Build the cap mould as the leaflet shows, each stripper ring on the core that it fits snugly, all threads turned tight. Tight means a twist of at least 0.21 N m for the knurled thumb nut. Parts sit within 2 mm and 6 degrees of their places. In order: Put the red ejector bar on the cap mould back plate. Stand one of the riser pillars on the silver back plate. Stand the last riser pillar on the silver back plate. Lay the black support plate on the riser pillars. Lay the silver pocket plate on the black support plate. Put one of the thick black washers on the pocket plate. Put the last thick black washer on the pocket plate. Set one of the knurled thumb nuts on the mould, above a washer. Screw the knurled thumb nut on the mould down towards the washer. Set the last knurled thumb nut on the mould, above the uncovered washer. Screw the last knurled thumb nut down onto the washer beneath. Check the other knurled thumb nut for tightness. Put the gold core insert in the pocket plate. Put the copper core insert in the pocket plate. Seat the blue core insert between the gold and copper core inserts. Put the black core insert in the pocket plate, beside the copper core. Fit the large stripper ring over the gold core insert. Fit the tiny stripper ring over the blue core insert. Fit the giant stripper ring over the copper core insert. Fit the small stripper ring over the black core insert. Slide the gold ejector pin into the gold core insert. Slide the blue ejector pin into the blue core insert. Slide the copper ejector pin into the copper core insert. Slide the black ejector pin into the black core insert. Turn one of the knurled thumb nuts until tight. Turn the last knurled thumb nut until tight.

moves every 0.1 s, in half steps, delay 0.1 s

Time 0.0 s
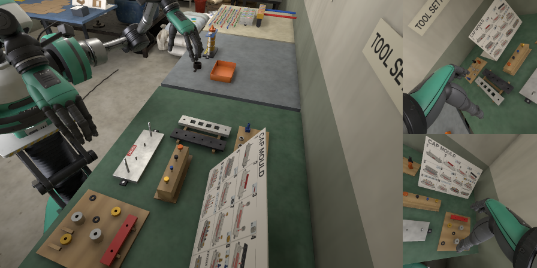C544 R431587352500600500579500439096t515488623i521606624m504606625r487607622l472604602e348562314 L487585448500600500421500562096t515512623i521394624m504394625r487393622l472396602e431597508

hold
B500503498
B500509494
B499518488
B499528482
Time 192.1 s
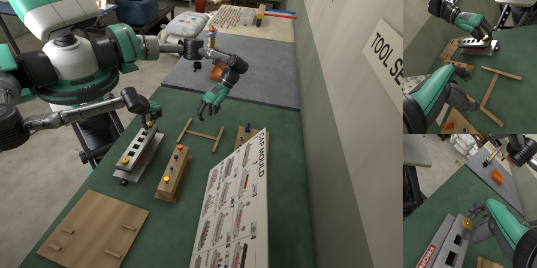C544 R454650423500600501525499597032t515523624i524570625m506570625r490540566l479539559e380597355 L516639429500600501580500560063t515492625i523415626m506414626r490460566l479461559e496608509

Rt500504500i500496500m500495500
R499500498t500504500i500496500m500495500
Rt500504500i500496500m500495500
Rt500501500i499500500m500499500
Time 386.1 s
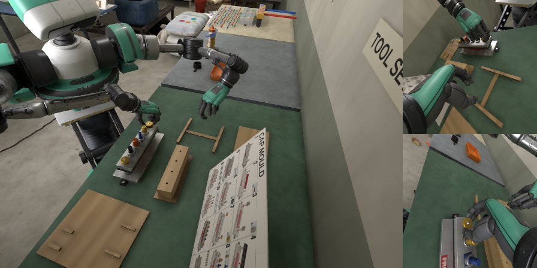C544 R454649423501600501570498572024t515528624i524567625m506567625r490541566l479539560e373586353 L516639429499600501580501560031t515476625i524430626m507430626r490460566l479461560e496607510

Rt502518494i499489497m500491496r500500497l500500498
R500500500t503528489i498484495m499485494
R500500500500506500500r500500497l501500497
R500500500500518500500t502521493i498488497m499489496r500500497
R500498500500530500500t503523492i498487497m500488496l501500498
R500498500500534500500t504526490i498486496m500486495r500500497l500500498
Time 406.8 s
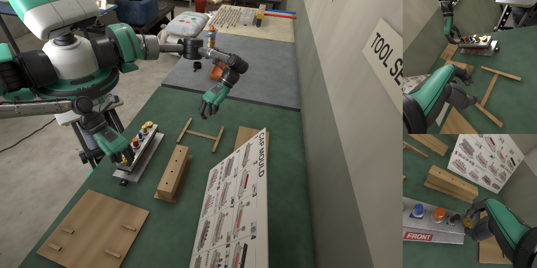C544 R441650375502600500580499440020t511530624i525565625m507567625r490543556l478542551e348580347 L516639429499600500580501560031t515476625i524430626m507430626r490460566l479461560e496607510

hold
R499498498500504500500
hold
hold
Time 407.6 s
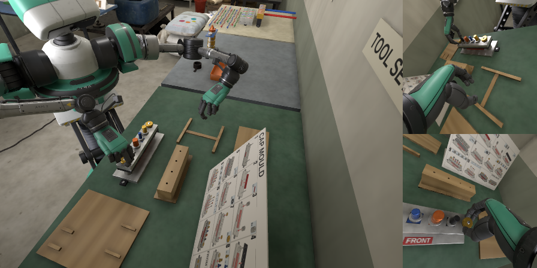C544 R441650375501600500579499439021t516529624i525566626m506566625r490543556l478542551e349580347 L516639429499600501580501560031t515476625i524430626m507430626r490460566l479461560e496607510

Rt499499500m501501500
Rt500499500i500502500m501502500
Rt500499500i500502500m500502500
R498500501t500496500i500504500m500505500
Rt500493500i499505500m500505500r500499502l501498503
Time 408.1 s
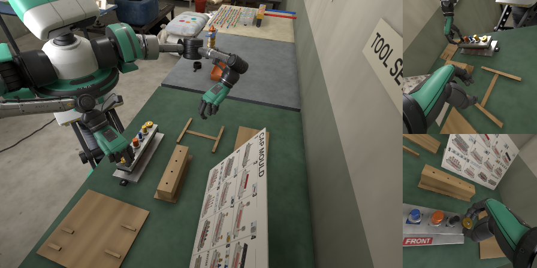C544 R441650375501600500579499439028t515526625i525569626m507569625r490543556l478542551e349579347 L516639429499600501580501560031t515476625i524430626m507430626r490460566l479461560e496607510

Rt500495500i499503500m500502500r500498506l500498505
Ri499501500r500498504l500499504
R500500500500498500500t500499500m499500500r500498506l500499502
R500500500500476500500t500497500i500502500m500503500r500499505l500500502
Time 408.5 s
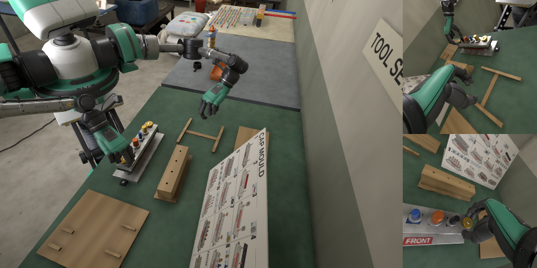C544 R441650375501600500579499439035t515521624i524572626m507572625r490541561l478540555e349580347 L516639429499600501580501560031t515476625i524430626m507430626r490460566l479461560e496607510

R499500498500448500500m500503500
R498500496500434500500t500498500e451506495
R498500496500432500500t500503500i500497500m500498500r500500501l501500503
R500498500502454499500t500506500i500494500m500495500r500500501
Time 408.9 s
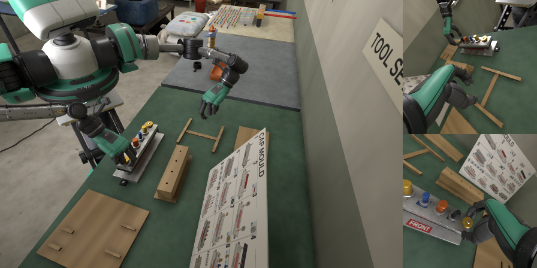C544 R441650375501600500598499479039t515519624i524574626m507574625r490540565l478540558e340581346 L515639429499600500580501560031t515476625i524430626m507430626r490460566l479461560e496607510

R500498500502482499500
Rt500505500i500494500m500495500
Rt500505500i500494500m500495500
Ri499499500m500495500
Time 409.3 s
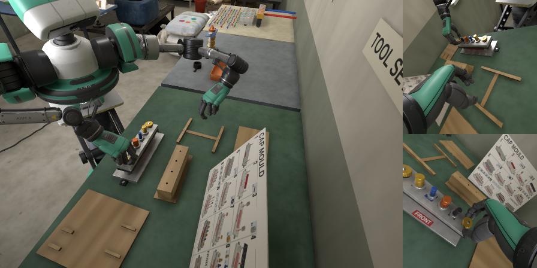C544 R441650375501600500599499487026t515526625i524568626m506568625r490540566l479539559e339581346 L516639429499600501580501560031t515476625i524430626m507430626r490460566l479461560e496607510

Rt500505500m500495500
Rt500503499i499495499m500499499
Rt501514496i499488497m499494497r500500498l500500498
Rt502522492i498484495m499490495r500500497
Rt502524491i498484495m499488495l501500497
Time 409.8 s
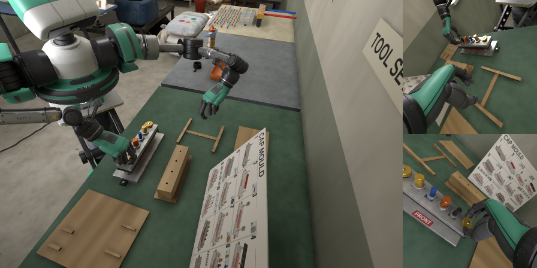C544 R441650375501600501599499487022t515529624i524567626m506566625r490540565l479539558e339581346 L516639429499600501580501560031t515476625i524430626m507430626r490460566l479461560e496607510

R500498500499512498500t503523492m500489496r500500497
R500498500499524498500r500500497l501500498
R500498500500530500500r500500497l500500498
R500498500500532500500t505526490i497484495m499487495r500500497l500500498e521492503
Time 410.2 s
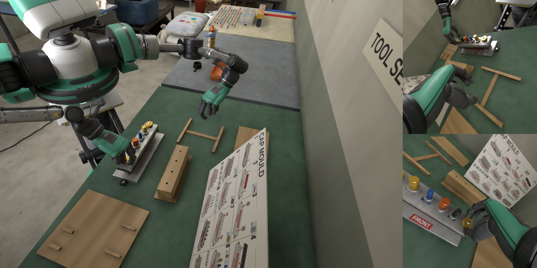C544 R441650375502600500596499472021t513530624i525566626m506566625r490540561l479540555e341582346 L516639429499600501580501560031t515476625i524430626m507430626r490460566l479461560e496607510

R498498501500534500500t506528489i497482494m499486494r500500497l500500498
R498498501500534500500l500501498
R500498500498532501500t509528489r500501498l500501498
R500498500499532503500t511528489i495483494l500501498
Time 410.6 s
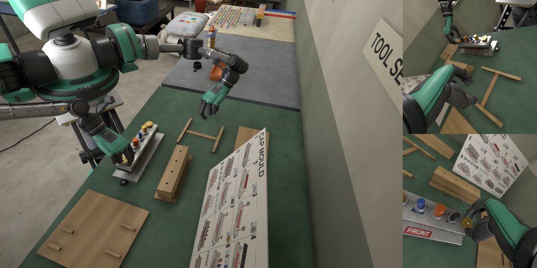C544 R441650375502600500586498450018t509531623i526565625m506564624r491540558l479540553e346581346 L516639429499600501580501560031t515476625i524430626m507430626r490460566l479461560e496607510

R498498501501532502500e531492505
R498498501500534500500t513528489r499501499l500501499
R498498501500534500500
R498498501500532500500t516528489r499501499l500501499
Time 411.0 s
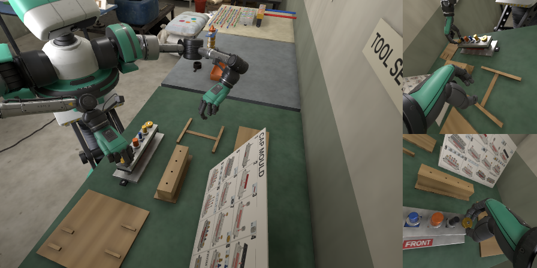C544 R441650375502600500572499430018t507531623i525565625m506564624r490541557l478541551e352580347 L516639429499600501580501560031t515476625i524430626m507430626r490460566l479461560e496607510

R498498501498522501500
R499498503
Rt516528488i496481493m500493497r500502499
hold
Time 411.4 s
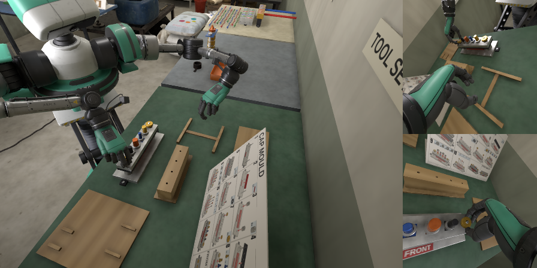C544 R440650374501600499565499424016t510532623i524566626m506560623r490543556l478542551e354580348 L515639429499600501580500560031t515476625i524430626m507430626r490460566l479461560e496607510

hold
Rt511517495i498488497m500496499r500499500
Rt502503500i500498500m500499500r500499500
Rt500499500i501500500m500501500
Rt500499500i500501500
Rt501498499i500502499m500502499
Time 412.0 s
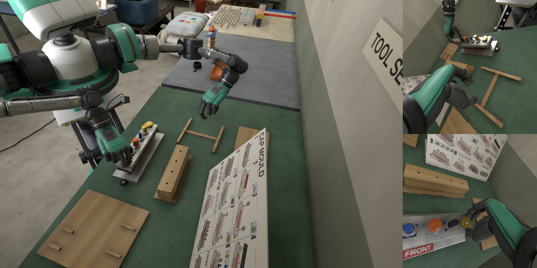C544 R440650374501600499564499424020t508530623i524568626m506562623r490542556l478542551e354579348 L515639429499600501580501560031t515476625i524430626m507430626r490460566l479461560e496607510

Rt502498500i500502500m500502500
Rt504493500i500506499m500508500r500499502l500499502
Rt506492501i500504500m501510501r500499504l501497503
Rt505494501i500502500m501510502l500499504
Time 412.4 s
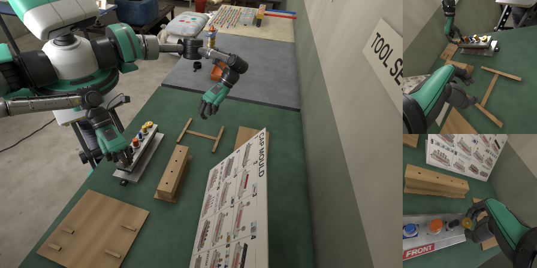C544 R441650375501600499565499424032t512524623i524572625m506569624r490541558l478541552e355579348 L516639429499600501580501560031t515476625i524430626m507430626r490460566l479461560e496607510

Rt503498501m501504502r500499506l500499503
R500500500500488500500t501497501i500502500m500502501r500499505l500501504e488496497
R500500500502456499500r500499505l501499505
R500500500502428499500r500500502e434506488
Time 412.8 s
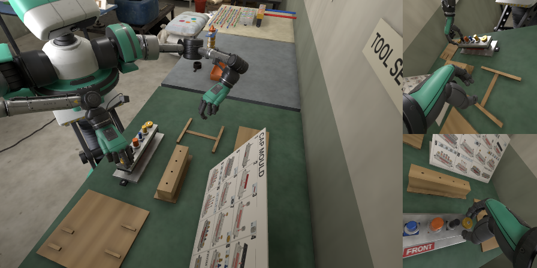C544 R441650375501600500575499434039t515519625i524574626m506574625r490540564l478540557e351580347 L516639429499600500580501560031t515476625i524430626m507430626r490460566l479461560e496607510

R497500499500418500500r500500502
R499498498500418500500
R501498497500420500500
R502500499501420497500
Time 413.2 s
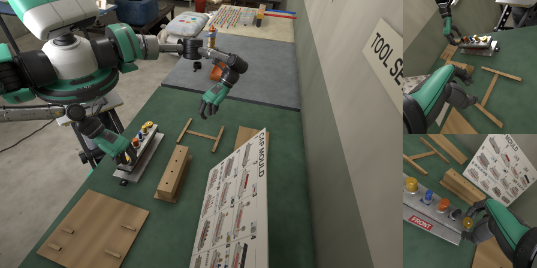C544 R441650375500600500599500488041t515519625i524575625m506575625r490540566l479539559e339581346 L515639429499600500580501560031t515476625i524430626m507430626r490460566l479461560e496607510

R502500499501424497500
R501498497501430497500t500504500i500497500m500498500
R502498499502454499500t500507500i500495500m500495500
Ri500495500m500495500
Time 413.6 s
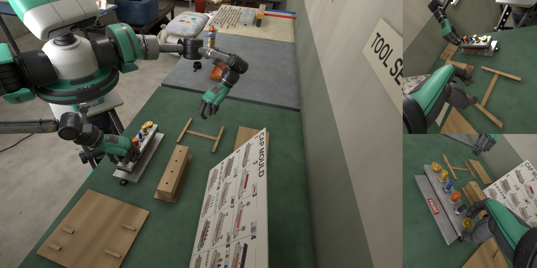C544 R441650375501600501594499535035t515522625i524572625m506573625r490540566l479539559e338586345 L516639429499600501580501560031t515476625i524430626m507430626r490460566l479461560e496607510

Rt500506500i500495500m500495500
Rt500506500i500494500m500495500
Rt500506500i500495500m500495500
Rt500501500i500494500m500495500
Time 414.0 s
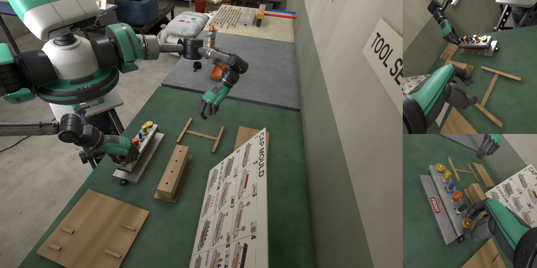C544 R441650375501600501593499536024t514527625i524567626m506566626r490540566l479539559e338587345 L516639429499600501580501560031t515476625i524430626m507430626r490460566l479461560e496607510

Rt501505498i499497499m500498499
Rt502518494i498491497m500493497r500500498l500500498
Rt503529489i498487495m499489494r500500497
R498498501499502498500t504533487i498484495m499486494l501500497
R498498501500520500500r500500497
R500498500500540500500t504531488r500500497l501501497
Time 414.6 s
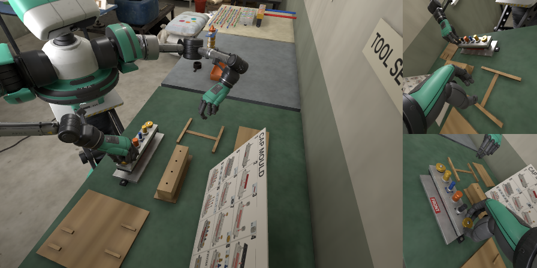C544 R441650375501600501594498534020t514530624i525565625m505565625r490540563l479539557e338586345 L516639429499600501580501560031t515476625i524430626m507430626r490460566l479461560e496607510

R500498500500550500500
R498498501500552500500t507530488r500500497l500500498
R499498498498554501500t510530488l500500498
R499498498501554502500t513530488i496486495m500484493r500501497l500500498
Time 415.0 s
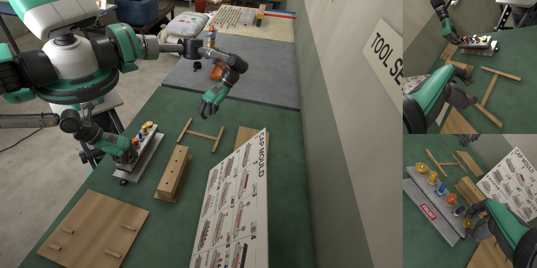C544 R441650375501600500600499498019t508531623i526564625m506566625r490540560l479540554e339582346 L516639430499600500580501560031t515476625i524430626m507430626r490460566l479461560e496607510

R500498500500554500500
R499498503500552500500t514529488i496484494m500487494r500501498l500501498e528490502
R499496503500534500500
Rt518529489r499501499
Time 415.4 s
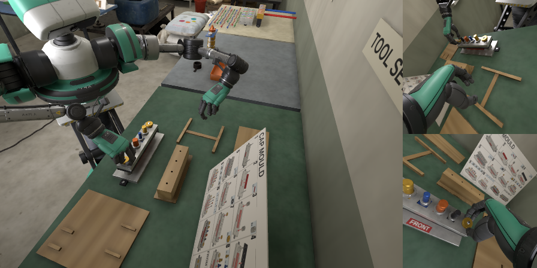C544 R441650375502600500593498462017t506532623i525565625m507564624r490541557l479540552e343580346 L516639429499600501580501560031t515476625i524430626m507430626r490460566l479461560e496607510

hold
Rt517528488i496482493m499491496r499501499l500501499
R502496508500502500500
R503498510500520500500
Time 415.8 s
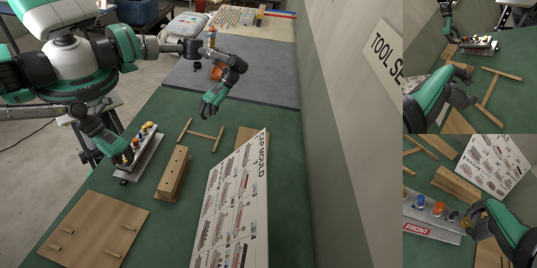C544 R440650374502600500591498460015t509533623i525566625m506560623r490542556l478541551e343580346 L515639429499600501580500560031t515476625i524430626m507430626r490460566l479461560e496607510

R503498510501540502500t518528488i495480493m500493497r500501499
R503496512503550501500e548490508
R503496512502552499500e553484512
R505496515500552500500t510526490i498484495m500495498r500501500
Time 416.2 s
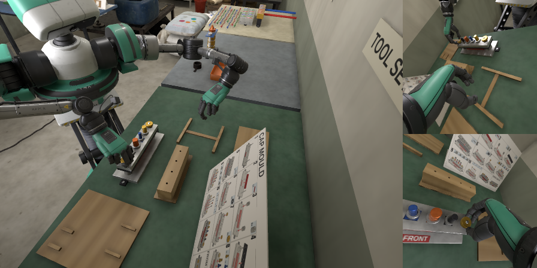C544 R440650373501600500576499435011t508534622i523565625m505556621r490543556l478542550e351579347 L515639429499600501580500560031t515476625i524430626m507430626r490460566l479461560e496607510

R508496516501552502500t510527489i499482494m500494498
R510496515501552502500
R509496513501550502500
R507496514502532499500t514520492i497482494m500492497
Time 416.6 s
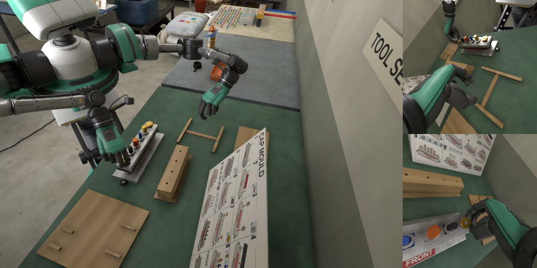C544 R440650374501600499545499411001t503544619i525564625m505556622r490543556l478542550e362579350 L515639429499600501580500560031t515476625i524430626m507430626r490460566l479461560e496607510

hold
Rt513514495m500490496
R506502513501498502500i496482494m500489495
hold
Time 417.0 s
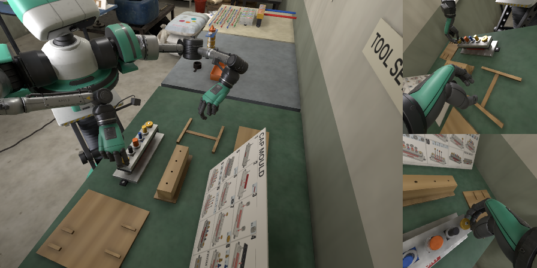C544 R440650374502600499535498406000t504549618i525563625m506558623r490543556l478542550e364579351 L515639429499600501580500560031t515476625i524430626m507430626r490460566l479461560e496607510

Rt513515494m499488495
R504502513m499488495
Rt512507498i498487495m500493497r500499502l500499501
Rt509489503i500499498m501504500r500498506l501498505
Rt509475506i500508500m501512502r500498505
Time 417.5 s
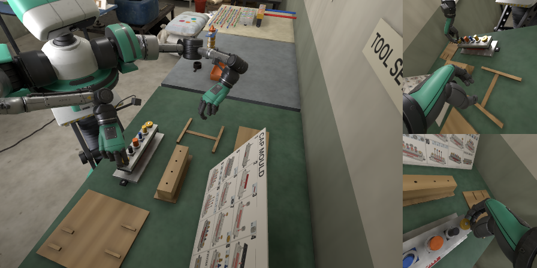C544 R440649374501600498535498406000t504549618i524562626m506558624r490543557l478541551e364579351 L515639429499600501580500560031t515476625i524430626m507430626r490460566l479461560e496607510

Rt509472507i500510500m500513502r500498507l501498507
Rt511467507i500510500r500499505
Rt515468506i500504500m500504500r500499504l500500504
Rt515471504r500500502
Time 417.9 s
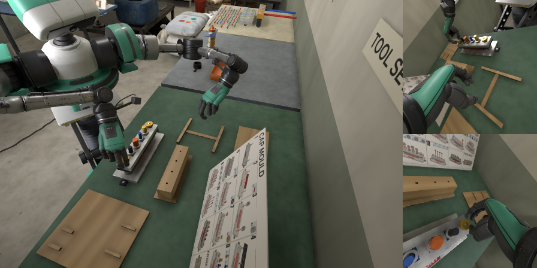C544 R441648375501600499536498407027t508530622i524573625m506571626r490540565l479539558e364579351 L515639429499600501580500560031t515476625i524430626m507430626r490460566l479461560e496607510

R501506502503496501500t507491501
R500500500502468499500t499503500i500502500m500503500e471494492
R497500499502436499500t497508500
R496498500500420500500t497506500
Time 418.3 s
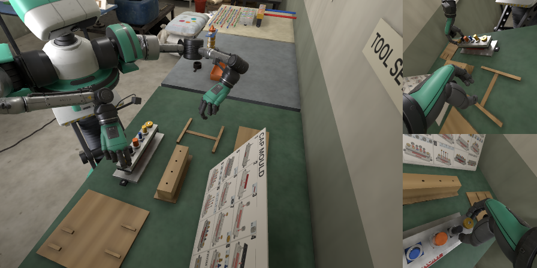C544 R441650376501600500551499414044t518514624i524573625m506573625r490540566l479539560e358578349 L516639429499600500580501560031t515476625i524430626m507430626r490460566l479461560e496607510

R496500500500416500500e420508481
R499500498500416500500
R499500498502416499500t499501500
R499500498502418499500e449508496
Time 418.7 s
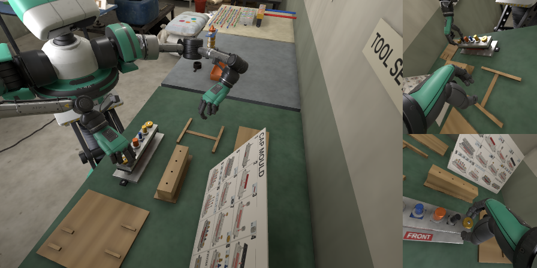C544 R441650375500600500592500460041t516518624i524575625m506575625r490540566l479539560e343581346 L516639429499600500580501560031t515476625i524430626m507430626r490460566l479461560e496607510

R499498498501422497500t499502500i500498500m500498500
R499498498501448497500t500505500i500495500m500495500
R499500498502478499500t500505500i500495500m500495500
Rt500505500i500495500m500495500
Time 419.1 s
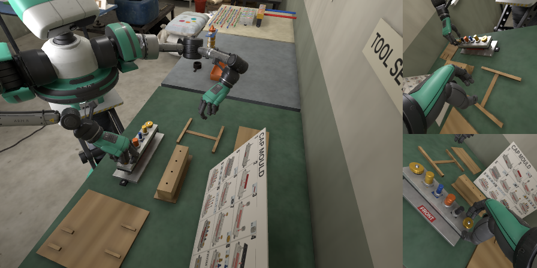C544 R440650375501600500600499505035t515521624i524572625m506572625r490540566l479539560e338582346 L515639429499600501580501560031t515476625i524430626m507430626r490460566l479461560e496607510

Rt500505500i500495500m500495500
R500500500t500504500i500495500m500495500
Rt500505500i500497500m500500499
Rt500505500i500500499
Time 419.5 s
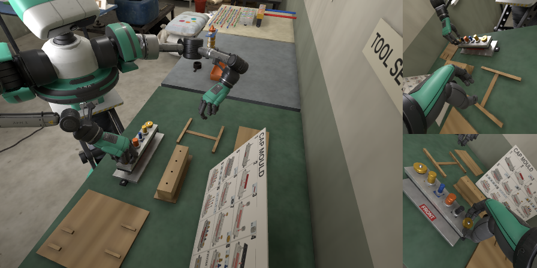C544 R441650375501600501600499506026t515526625i524567626m506567626r490540566l479539560e338582346 L516639429499600501580501560031t515476625i524430626m507430626r490460566l479461560e496607510

Rt500504499i500497499m500497499
Rt501514496i499491498m500490498r500500498l500500498
Rt502521493i498486497m500486496r500500497l501500497
R500500500500512500500t502522492i498486496
R498500501500526500500t501520493i498488496r500500497l501501497
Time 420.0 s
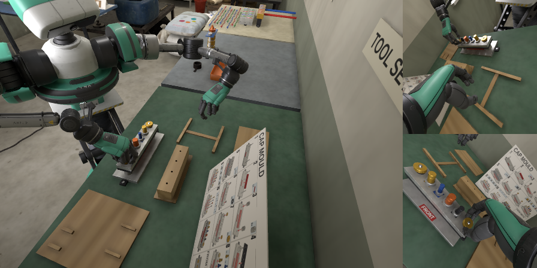C544 R441650375501600501600499502022t515529624i524565625m507566625r490540563l479539557e338582346 L516639429499600501580501560031t515476625i524430626m507430626r490460566l479461560e496607510

R498500501500534500500r500500497e511488504
R498498501500534500500t503523492i498488496m499487495l500500498
R500498500500534500500t505526491i498487496m499485494r500500497l500500498
R499498498498536501500t507528489i497485495m499483493l500500498
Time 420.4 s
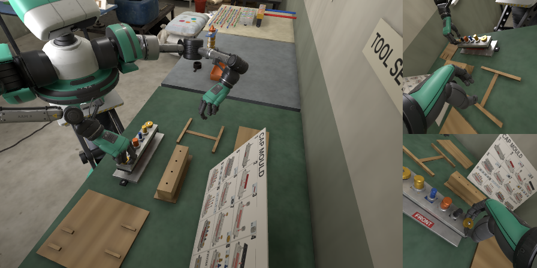C544 R441650375501600501597499478021t511529624i525564625m507566625r490540560l479540555e340580346 L516639429499600501580501560031t515476625i524430626m507430626r490460566l479461560e496607510

R499498498498536501500t509529489i497486496m499484493r500501497l500501498
R499498498500534500500t510528489l500501498
R499498498500524500500t512528489r500501498l500501498
hold
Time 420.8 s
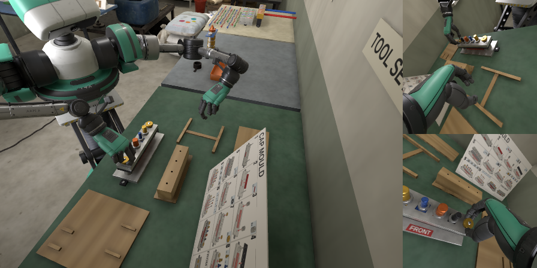C544 R441650376502600500590499456019t509530623i525563625m507567625r490541557l478541552e345580346 L516639429499600500580501560031t515476625i524430626m507430626r490460566l479461560e496607510

hold
R498498496500516500500t514528489m499483493r500501499l500501499e511488504
R497498495500530500500
R498498496499534503500t516529489i496486495r499502499
